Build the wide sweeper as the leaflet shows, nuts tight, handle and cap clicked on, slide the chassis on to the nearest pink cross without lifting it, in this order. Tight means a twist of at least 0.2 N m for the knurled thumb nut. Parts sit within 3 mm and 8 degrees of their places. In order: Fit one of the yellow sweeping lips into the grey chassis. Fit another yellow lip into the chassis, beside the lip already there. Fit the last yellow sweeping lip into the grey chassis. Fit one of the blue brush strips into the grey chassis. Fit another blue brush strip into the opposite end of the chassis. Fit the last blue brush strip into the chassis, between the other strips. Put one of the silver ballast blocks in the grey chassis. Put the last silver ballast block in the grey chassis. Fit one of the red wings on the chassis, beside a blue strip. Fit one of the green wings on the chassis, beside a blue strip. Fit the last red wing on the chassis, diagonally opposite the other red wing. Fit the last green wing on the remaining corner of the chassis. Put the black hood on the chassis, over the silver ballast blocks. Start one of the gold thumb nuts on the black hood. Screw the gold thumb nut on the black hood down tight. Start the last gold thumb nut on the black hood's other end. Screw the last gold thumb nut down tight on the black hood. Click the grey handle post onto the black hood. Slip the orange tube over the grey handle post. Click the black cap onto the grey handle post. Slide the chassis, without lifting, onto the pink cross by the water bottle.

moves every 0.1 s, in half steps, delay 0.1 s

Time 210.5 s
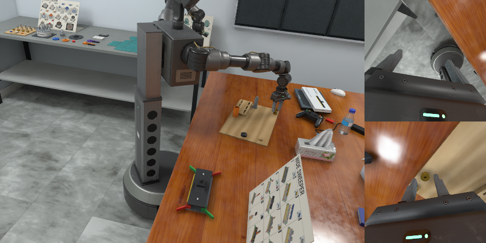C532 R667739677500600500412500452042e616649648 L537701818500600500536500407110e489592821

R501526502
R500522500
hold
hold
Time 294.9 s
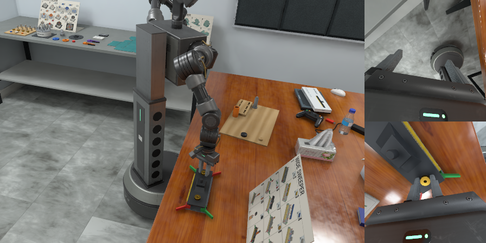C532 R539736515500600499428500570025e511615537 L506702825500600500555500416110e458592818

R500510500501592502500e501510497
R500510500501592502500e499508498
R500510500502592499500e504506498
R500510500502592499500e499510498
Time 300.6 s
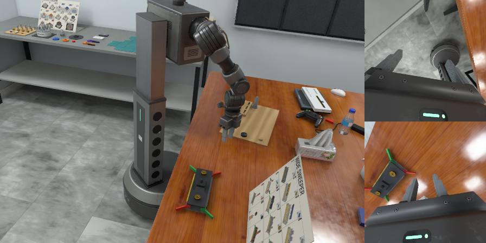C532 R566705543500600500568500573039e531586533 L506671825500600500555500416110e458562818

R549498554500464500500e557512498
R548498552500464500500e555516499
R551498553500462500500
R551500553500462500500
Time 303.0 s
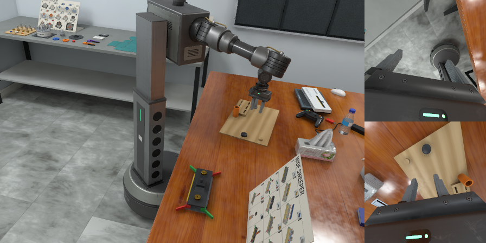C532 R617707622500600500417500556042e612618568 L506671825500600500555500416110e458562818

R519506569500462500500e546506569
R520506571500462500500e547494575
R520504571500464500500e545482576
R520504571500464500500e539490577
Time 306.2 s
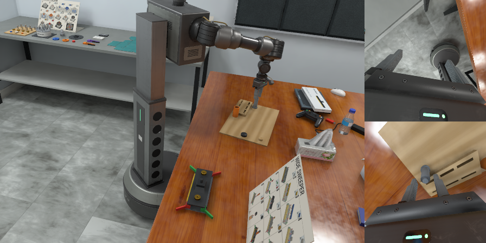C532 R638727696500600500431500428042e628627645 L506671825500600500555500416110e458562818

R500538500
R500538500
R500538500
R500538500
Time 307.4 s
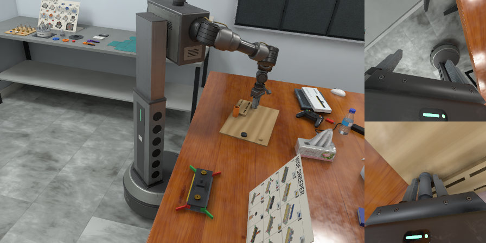C532 R638742696500600500431500428032e625637649 L506671825500600500555500416110e458562818

hold
hold
hold
R500484496
R496470488
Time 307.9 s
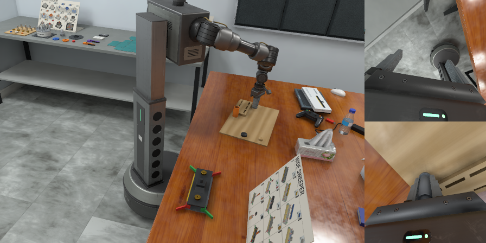C532 R638742696500600500431500428024e625636648 L506671825500600500555500416110e458562818

R491464464500504500500
R482464437500508500500e521470431
R477470413501510502500
R473478402501512502500
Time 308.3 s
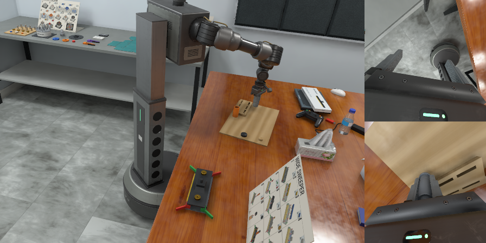C532 R636735689501600500429500430024e628632639 L506671825500600500555500416110e458562818

R471484398501512502500
R470484396500512500500
R470484396498512501500
R470486396498512501500
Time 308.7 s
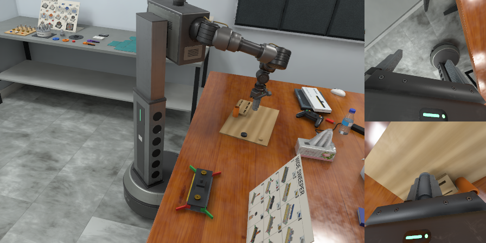C532 R630731668501600500423501436024e630628616 L506671825500600500555500416110e458562818

R471488394499512503500e481480400
R471488394501512502500e474478399
R470488396500512500500
R469488395500512500500
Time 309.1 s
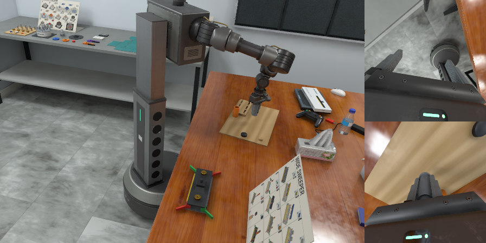C532 R624728645500600500418500443024e626625594 L506671825500600500555500417110e458562818

R470488396500512500500
R471490398500512500500
R470490396498512501500
R469490399501512502500
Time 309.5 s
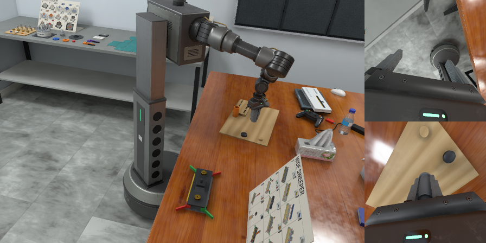C532 R617725620501600500412500452024e612619568 L506671825500600500555500416110e458562818

R466490396500512500500
R462490398500512500500
R459490400500512500500
R456490404500512500500
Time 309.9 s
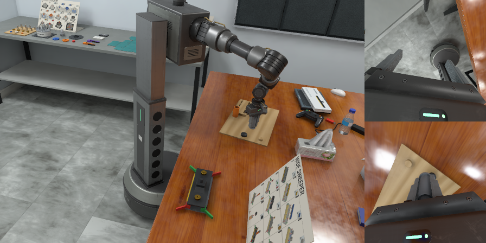C532 R610723600500600500409500459024e599614554 L506671825500600500555500416110e458562818

R450492404500512500500
R445494409500512500500e414464449
R439492410500512500500e410464454
R436492413500512500500e411464462
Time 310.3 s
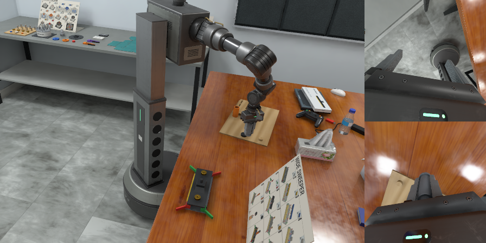C532 R599722580500600500405500468024e582606542 L506671825500600500555500416110e458562818

R436494413500514500500
R437496415500512500500
R433494415500512500500
R433494415500512500500e421472486
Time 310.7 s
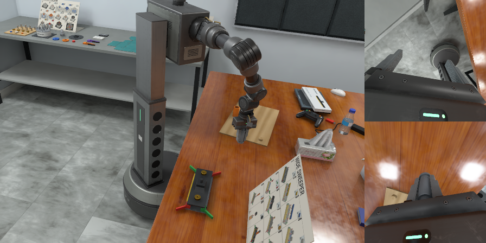C532 R584720559500600500403500478024e560596534 L506671825500600500555500416110e458562818

R432496413500512500500e423478489
R435498414500512500500e429480493
R432496413498512501500
R433496415498512501500
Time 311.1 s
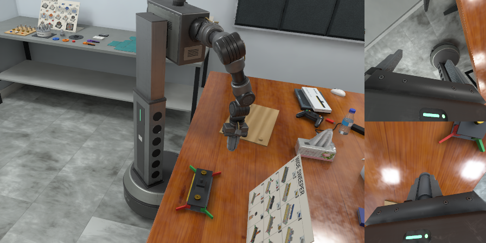C532 R569719540500600500401500487024e544592532 L506671825500600500555500417110e458562818

R435498414500512500500
R434500412500514500500
R435500416500512500500
R435500414500512500500e455510500
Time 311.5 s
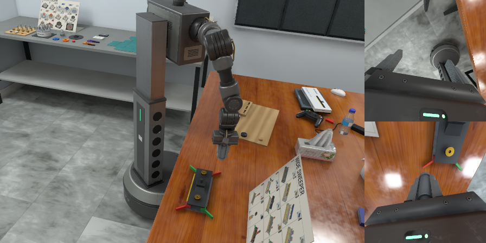C532 R557719524500600500400500495024e536591532 L506671825500600500555500416110e458562818

R434500412498512501500e451518500
R434502417498512501500e443528502
R439502423499510498500e445536503
R449504434500510500500e457538504
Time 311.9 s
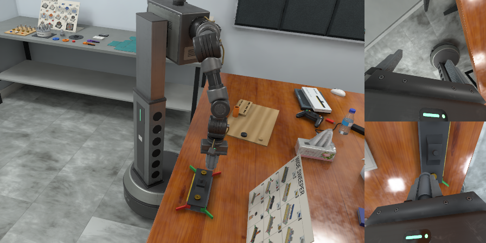C532 R541720503500600500400500505024e523597533 L506671825500600500555500416110e458562818

R467514456e468540503
R483522479498504501500e479538502
R494516492e489522501
hold
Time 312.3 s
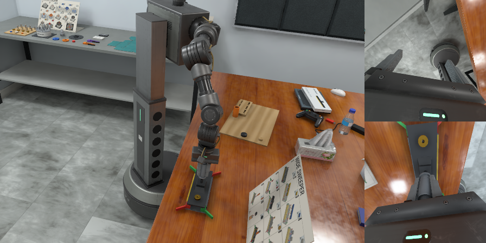C532 R534723495500600500400500509024e518604533 L506671825500600500555500416110e458562818

hold
hold
R501506502
R503512501
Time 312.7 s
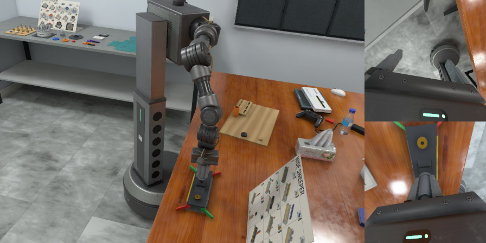C532 R534723495500600499400500509024e518604533 L506671825500600500555500416110e458562818

R503512501
R500512500e493518499
R500512500e494518501
R500510500e496516500
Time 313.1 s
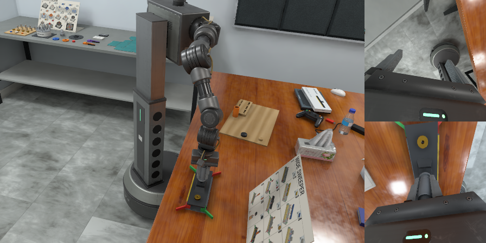C532 R534726495500600499400500509024e517608533 L506671825500600500555500416110e458562818

R501506502
hold
hold
R501508502
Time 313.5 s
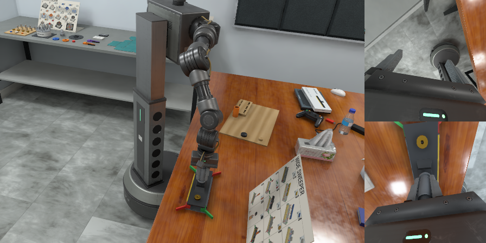C532 R534727495500600499400500509024e517609533 L506671825500600500555500416110e458562818

R501516502
R501518502
R501518502
R500520500
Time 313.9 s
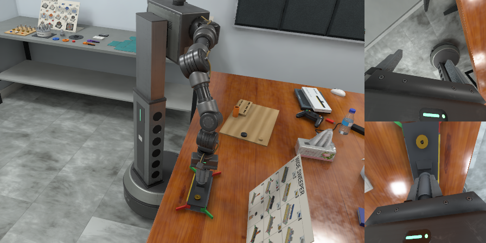C532 R534729495500600499400500509024e517611533 L506671825500600500555500416110e458562818

R500524500
R500524500
hold
hold
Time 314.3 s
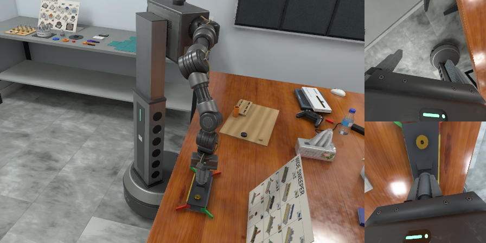C532 R534729495500600499400500509024e517613534 L505671826500600500555500417110e458562818

R503516501
R503510501
R502502499
R500496500
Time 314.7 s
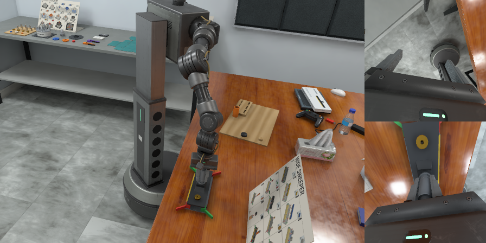C532 R534729495500600499400500509024e516612534 L506671825500600500555500416110e458562818

R500494500
hold
hold
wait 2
R501494502500500500511
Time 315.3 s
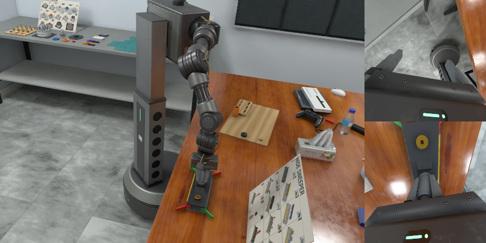C532 R535729495500600499400500509024e516612534 L506671825500600500555500416110e458562818

hold
R498494501
hold
R500498500
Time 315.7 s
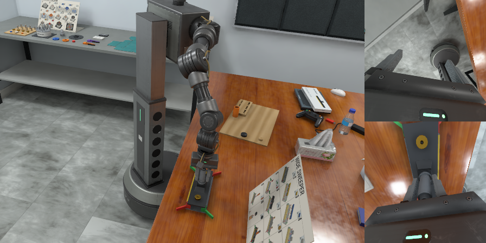C532 R534728495500600499400500509035e516611534 L506671825500600500555500416110e458562818

R502486499e495492498
R500468500e488476499
R498440501
R501416502
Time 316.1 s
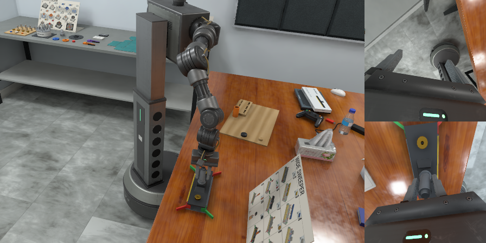C532 R535724495500600499400500509035e514609534 L506671825500600500555500416110e458562818

R507416510
R516432523502500499503
R536458545502502499500
R553482565502504499505
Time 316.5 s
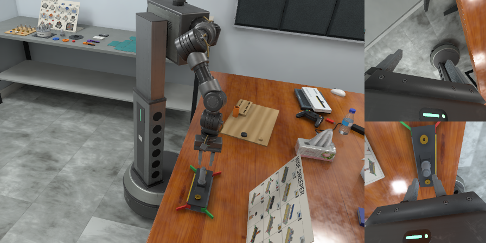C532 R538707500500600499400500510039e512592536 L506671825500600500555500416110e458562818

R562494579
R565498584501502502500
R567498585501504502500e541484493
R567498585502504499505e547484492
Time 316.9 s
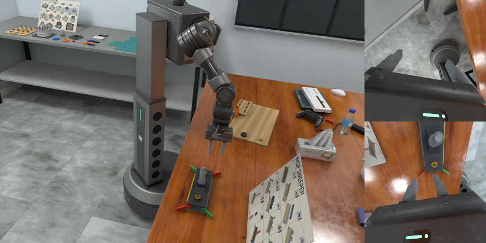C532 R550706516500600499401500512040e514589536 L506671825500600500555500417110e458562818

R567500585502504499500e543494492
R567502585
R565502584500502500500
R565502586500504500505
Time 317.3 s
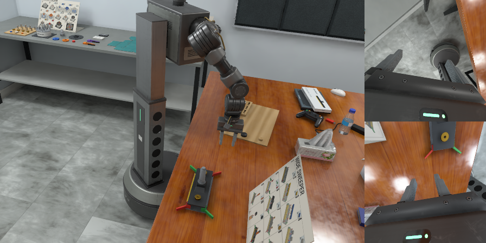C532 R567706536500600499401500515045e528588533 L506671825500600500555500417110e458562818

R567502585
R567504585502504499500e573524494
R567504585e580530498
R566504583500504500500e591532503
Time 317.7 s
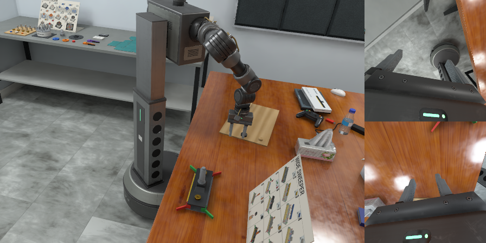C532 R579706552500600500402500517050e539591532 L506671825500600500555500416110e458562818

R565504584
R565506586500502500500
R564506587500504500500
R565508588
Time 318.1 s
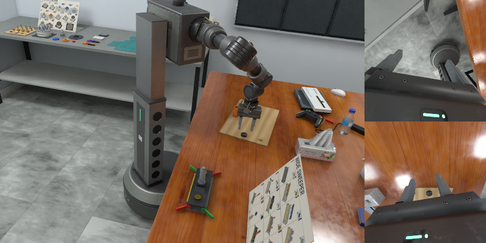C532 R593707571500600500402500519050e560597534 L506671825500600500555500416110e458562818

R560508588500504500500
R556508588
R549508594500502500500
R545510598500504500500
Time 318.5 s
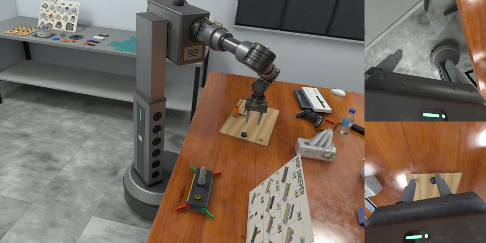C532 R606709590500600499402500522050e583605542 L506671825500600500555500416110e458562818

R538510602
R530510604500504500500
R521512604e584528583
R513512606500504500500
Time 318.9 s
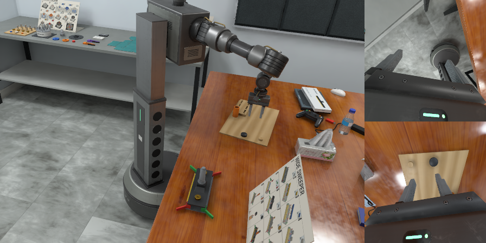C532 R614712615500600499403500525050e607615562 L506671825500600500555500416110e458562818

R507512606
R497514605500502500500
R488514605502504499500
R479514605
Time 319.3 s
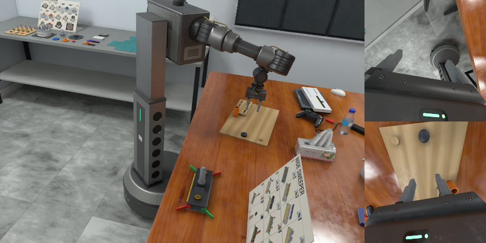C532 R614715638500600500404500528050e621622583 L506671825500600500555500416110e458562818

R465516600500504500500e545518616
R454516595e540508623
R448516584500502500500e527512616
R447516569500502500500e518508603
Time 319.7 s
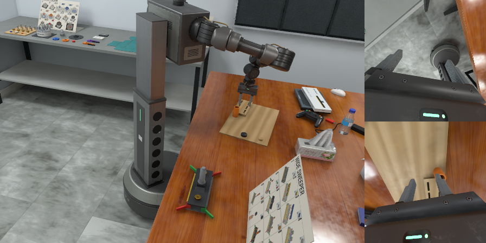C532 R605718658500600499405500530050e629625609 L506671825500600500555500416110e458562818

R463518541500502500500e509506572
R479520522
R493516508
hold
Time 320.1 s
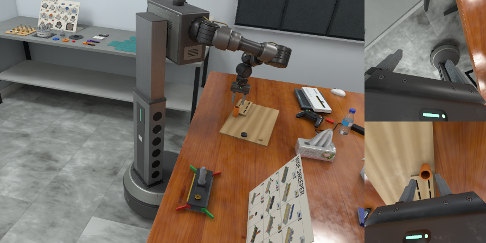C532 R599722665500600499405500531050e630627619 L506671825500600500555500416110e458562818

hold
hold
R498514496
R498530496
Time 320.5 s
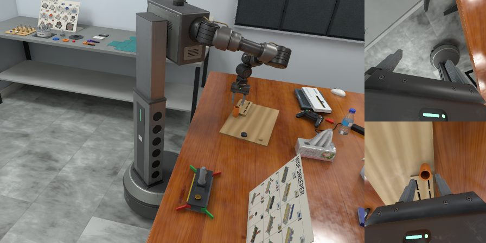C532 R599722665500600500405500531050e630628619 L506671825500600500555500416110e458562818

R498540496
R500540500
R500540500
R500540500
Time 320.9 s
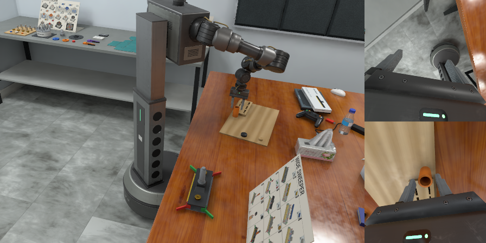C532 R599731664500600499405500531050e629633619 L506671825500600500555500416110e458562818

R500536500
R500532500
R500518500
R500506500
